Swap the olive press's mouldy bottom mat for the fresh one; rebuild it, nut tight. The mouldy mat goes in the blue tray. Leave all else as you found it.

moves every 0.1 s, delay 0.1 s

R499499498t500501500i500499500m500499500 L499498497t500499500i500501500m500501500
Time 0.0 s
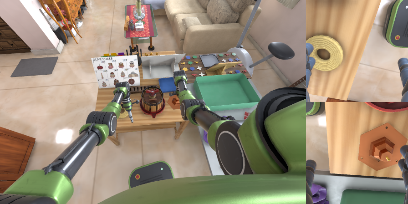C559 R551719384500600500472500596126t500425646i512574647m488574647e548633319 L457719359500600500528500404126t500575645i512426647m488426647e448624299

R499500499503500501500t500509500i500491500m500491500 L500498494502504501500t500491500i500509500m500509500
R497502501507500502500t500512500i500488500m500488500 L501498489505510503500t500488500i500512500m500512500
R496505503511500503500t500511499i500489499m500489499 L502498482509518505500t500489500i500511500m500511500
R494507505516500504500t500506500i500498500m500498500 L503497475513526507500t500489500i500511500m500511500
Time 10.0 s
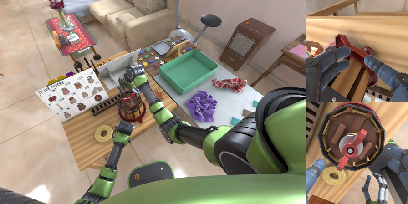C559 R461676373500600500596500471098t500442645i512557646m488557646e525643299 L460715327521586547415540466021t500520645i512481647m488481647e443655223

R503534495
R501525491
R500513485
R502504480
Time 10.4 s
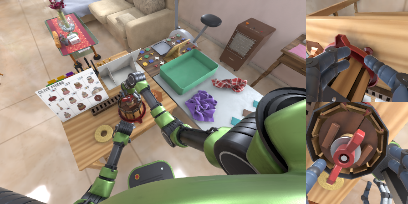C559 R462687371500600500596500470098t500442645i512557646m488557646e526645295 L460715327521586547415540466021t500520645i512481647m488481647e443655223

R505500479
R511499479
R515499478
R523499478t500505501
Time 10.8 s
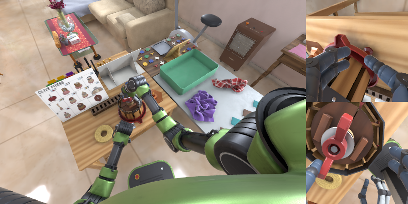C559 R464687365500600501595500469103t500437644i512557646m488557646e529647290 L460716327521586547415540466021t500520645i512481647m488481647e443655223

R530499482
R538498494t500507501
R540498509t500505501
R534499525t500505501
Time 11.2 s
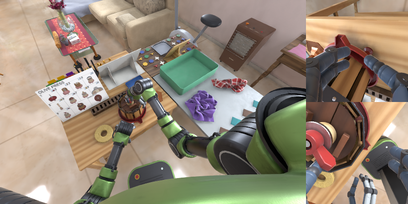C559 R475687362500600501595500470098t500442645i512557646m488557646e536651285 L460715328521586547415540466021t500520645i512481647m488481647e443655224

R523499537
R505499543
R489499541
R473498531t500499500
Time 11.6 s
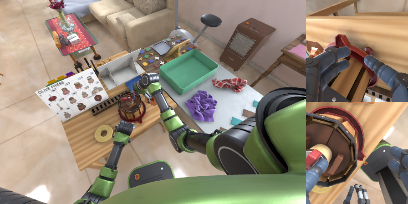C559 R479687374500600500596500471095t500446646i512557646m488557646e534647293 L460715327521586547415540466021t500520645i512481647m488481647e443655223

R462498518
R457498499t500497500
R459498483t500497500
R470498467t500496499
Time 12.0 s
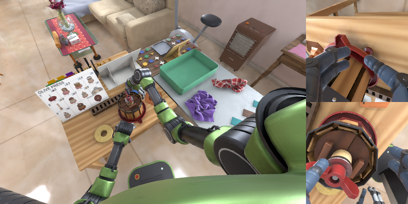C559 R468686378500600500596500470095t500445646i512557646m488557646e528644299 L460715327521586547415540466021t500520645i512481647m488481647e443655223

R484498458
R503499456t500497499
R520499460t500498500
R535499472
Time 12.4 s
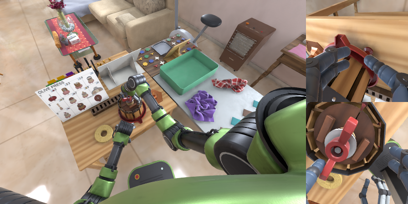C559 R464686366500600501595500470099t500441645i512557646m488557646e529647292 L460715327521586547415540466021t500520645i512481647m488481647e443655223

R543499487
R543499506t500502500
R538499523t500503500
R524498536t500504500
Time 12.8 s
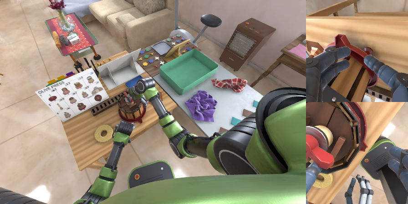C559 R477686364500600500596500470101t500439645i512557646m488557646e536650285 L460715328521586547415540466021t500520645i512481647m488481647e443655224

R508498543
R489498541t500503501
R474498534
R462498518
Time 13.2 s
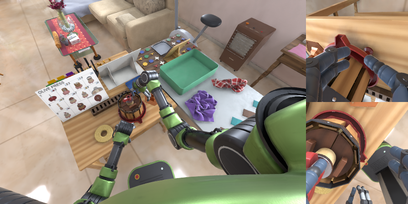C559 R477686377500600500596500471096t500444646i512557646m488557646e532646296 L460715327521586547415540466021t500520645i512481647m488481647e443655223

R457498502t500499500
R460498483t500498500
R468498469
R484498459t500497499
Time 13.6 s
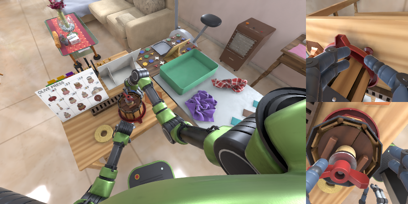C559 R464685375500600500595500470096t500444646i512557646m488557646e527644297 L460715327521586547415540466021t500520645i512481647m488481647e443655223

R501499455t500497499
R520499460
R533499470t500499500
R542499487
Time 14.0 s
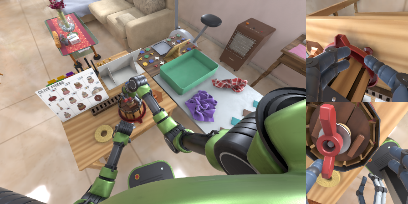C559 R466685363500600501595500470100t500440645i512557646m488557646e530648290 L460715327521586547415540466021t500520645i512481647m488481647e443655223

R544499503
R537499522t500503500
R526499534
R509498542t500504500
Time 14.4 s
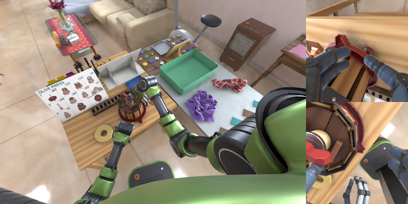C559 R478685365500600500596500470100t500440645i512557646m488557646e536650286 L460715328521586547415540466021t500520645i512481647m488481647e443655224

R492498542t500503501
R475498534
R463498521
R457498502t500499500
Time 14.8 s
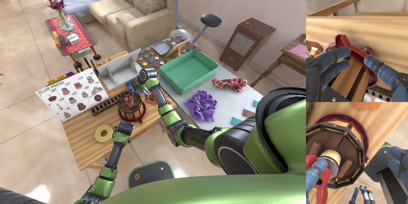C559 R474685378500600500596500471096t500445646i512557646m488557646e530645298 L460715327521586547415540466021t500520645i512481647m488481647e443655223

R459498486t500498500
R468498470t500497499
R481498459
R500499455t500497499
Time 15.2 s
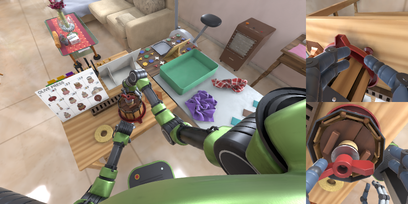C559 R463684373500600500595500470097t500443646i512557646m488557646e527644298 L460715327521586547415540466021t500520645i512481647m488481647e443655223

R517499458
R533499470t500499500
R542499484
R544499504t500501501
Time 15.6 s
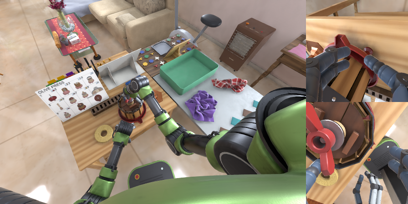C559 R469684361500600501595500470101t500439645i512557646m488557646e532649288 L460715327521586547415540466021t500520645i512481647m488481647e443655223

R539499520t500502501
R526499534t500503501
R511498542t500504501
R492498541
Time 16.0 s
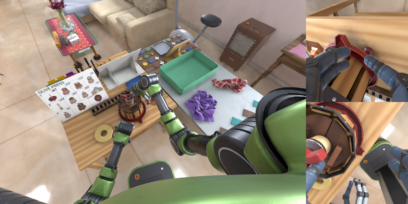C559 R480684368500600500596500471100t500441646i512557646m488557646e536650287 L460715328521586547415540466021t500520645i512481647m488481647e443655224

R477498536t500502500
R464498521
R458498505
R459498486t500498499
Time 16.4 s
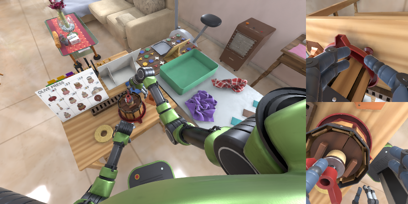C559 R471683378500600500596500470095t500445646i512557646m488557646e529644299 L460715327521586547415540466021t500520645i512481647m488481647e443655223

R466498472
R479498464t500497499
R492499463t500497500
R504499468
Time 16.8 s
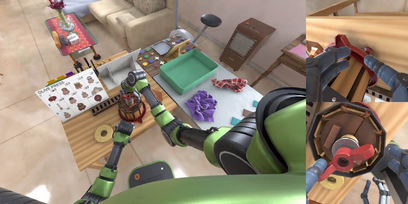C559 R462683369500600500595500470098t500442645i512557646m488557646e527645294 L460715327521586547415540466021t500520645i512481647m488481647e443655223

R510499475
R512500482
R510500489i500495500m500495500
R500502505i500487500m500487500
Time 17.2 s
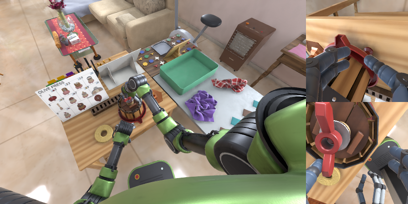C559 R465683363500600500595500470099t500440645i512556646m488556646e530648289 L460715327521586547415540466021t500520645i512481647m488481647e443655223

R488505520i500487500m500487500
R478507532i500487500m500487500
R475507534i500488500m500488500
R481504525i500488500m500488500
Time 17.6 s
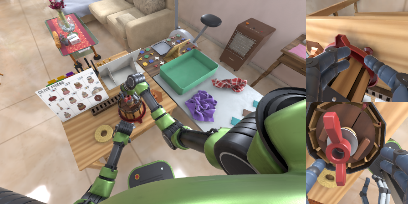C559 R461685369500600500595500470084t500441645i512542646m488542646e527646293 L460715328521586547415540466021t500520645i512481647m488481647e443655224

Rt500509501i500497500m500497500
Rt500503500i500498500m500498500
Rt500510500i500497500m500497500
R501499499t500510499
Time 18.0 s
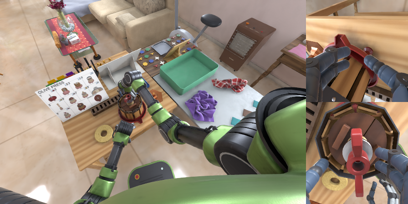C559 R457686374500600500595500470072t500446646i512535646m488535646e524642299 L460715327521586547415540466021t500520645i512481647m488481647e443655223

Rt500511499
Rt500512500
Rt500512500
Ri500493499m500493499
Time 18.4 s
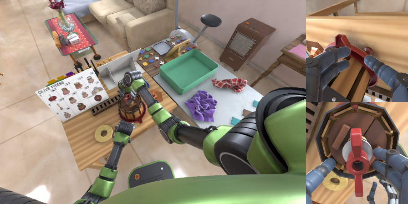C559 R457686374500600500596500470056t500460645i512532646m488532646e523642299 L460715327521586547415540466021t500520645i512481647m488481647e443655223

R501499499500501500500t500501500i500499500m500499500
R501498498500502500500t500502500i500501500m500501500
R501498499500503500500t500506500i500496500m500496500
R500498499500503500500t500512500i500489500m500489500
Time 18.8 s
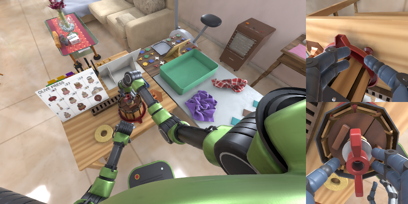C559 R457686374500600500595500469048t500465645i512531646m488531646e523642299 L460715327521586547415540466021t500520645i512481647m488481647e443655223

R500499499t500512500i500489500
Rt500512500i500490500m500490500
Rt500502500i500499500m500499500
Rt500506497i500496498m500495498
Rt500512494i500491496m500490496
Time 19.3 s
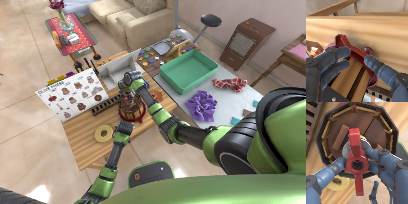C559 R457685374500600500594500467028t500476646i512521647m488522647e523642298 L460715327521586547415540466021t500520645i512481647m488481647e443655223

Rt500514494i500490496m500489496
Rt500515495i500489497m500488496
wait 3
R500498499
hold
hold
R500494498
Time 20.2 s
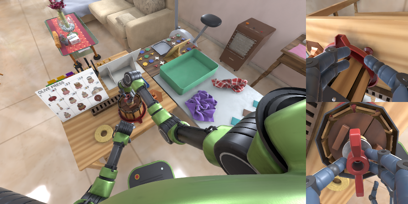C559 R457686374500600500594500467025t500478644i512520646m488521646e523642298 L460715327521586547415540466021t500520645i512481647m488481647e443655223

R501489498
R501478499
R504470499
R516467500500502500500
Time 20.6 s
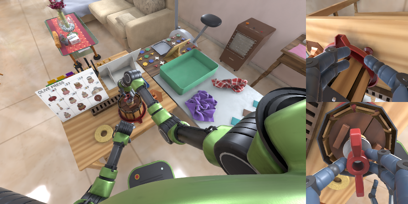C559 R457683374500600500594500467025t500478644i512520646m488521646e523642298 L460715327521586547415540466021t500520645i512481647m488481647e443655223

R532472500500504500500
R550480500500507500500
R561488500500509500500
R563505500500511500500
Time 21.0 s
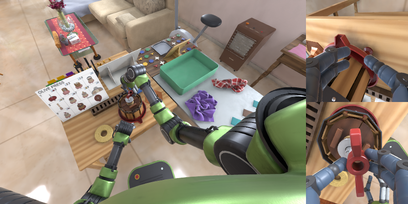C559 R466674374500600500593500464025t500478644i512520646m488521646e527644298 L460715327521586547415540466021t500520645i512481647m488481647e443655223

R559524500500512500500
R548544500499512499500
R538556500500511499500
R531563500500510499500
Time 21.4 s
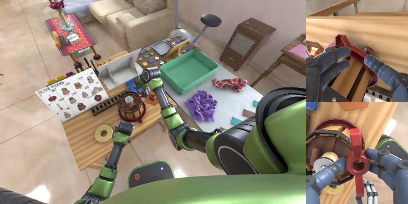C559 R484679375499600500588501452025t500478644i512520646m488521646e536648291 L460715327521586547415540466021t500520645i512481647m488481647e442655223

R528565499500510500500
R528565499500510500500
R527565499501510500500
R528565499501510500500
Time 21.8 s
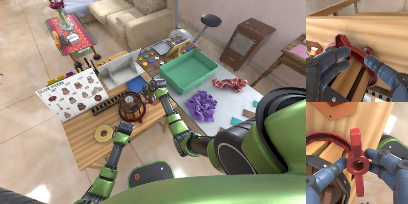C559 R494701375500600499581500442025t500478644i512520646m488521646e541651285 L460715327521586547415540466021t500520645i512481647m488481647e443655223

R527565499501510500500
R524562499501509500500
R519558499501507500500
R512551499
